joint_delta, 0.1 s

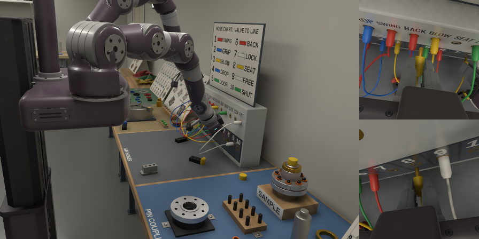R joints -39 87 -2 63 73 -11 -33, 571 169 85, 56 21 -80, 0 -97 -26, 13. L joints 21 39 22 98 -48 -16 29, 546 329 234, 55 0 -83, 0 -100 0, 14. Torso joints 917. Base. Camera 27 -882 550, 31 90 -31, 95 -31 4

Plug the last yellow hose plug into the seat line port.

R504519475495543505452487 L500500500500500500500487 B500500500
